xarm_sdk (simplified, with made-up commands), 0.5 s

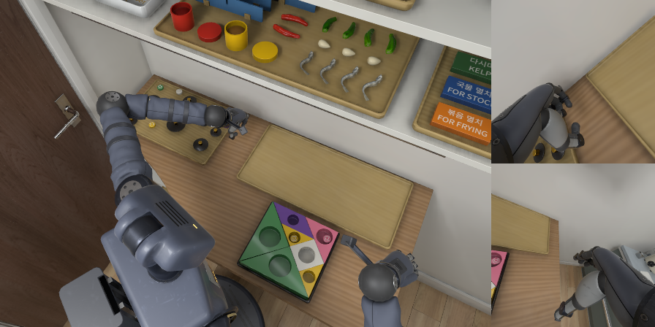R 491 -260 1077, 0 0 -100, 100 0 0, 96, tips 15 -12 123, 21 106 124, 4 106 125, -13 107 122, -28 104 102. L 494 436 887, 0 0 -100, -92 -38 0, 19, tips 17 -23 107, 17 -71 108, 6 -44 74, -10 -40 66, -22 -39 59. Base. Camera 91 -295 2043, 26 44 -86, 84 -55 -3
right.set_servo_cartesian([491.4, -259.9, 1077.4, 180.0, 0.0, 90.0])
right.set_gripper_position(850)
right.move_thumb(15.0, -12.1, 123.1)
right.move_index(21.1, 105.7, 124.2)
right.move_middle(4.0, 106.3, 125.3)
right.move_ring(-12.5, 106.7, 121.6)
right.move_little(-28.1, 104.4, 102.2)
left.set_servo_cartesian([494.3, 435.7, 887.3, 180.0, -0.1, -67.4])
left.set_gripper_position(169)
left.move_thumb(16.7, -23.1, 106.7)
left.move_index(17.0, -70.6, 107.9)
left.move_middle(6.4, -43.5, 74.0)
left.move_ring(-9.9, -40.4, 66.3)
left.move_little(-21.6, -38.9, 59.4)
base.move(0.0, 0.0, 0.0)

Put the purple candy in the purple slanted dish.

right.set_servo_cartesian([491.7, -260.2, 1076.9, 180.0, 0.0, 90.0])
right.move_thumb(14.9, -12.0, 123.1)
left.set_servo_cartesian([492.0, 527.3, 872.4, 180.0, 0.1, -50.6])
left.set_gripper_position(170)
left.move_thumb(16.6, -23.3, 106.7)
left.move_index(16.6, -71.3, 108.2)
left.move_middle(6.4, -43.5, 74.1)
left.move_little(-21.4, -38.8, 59.4)
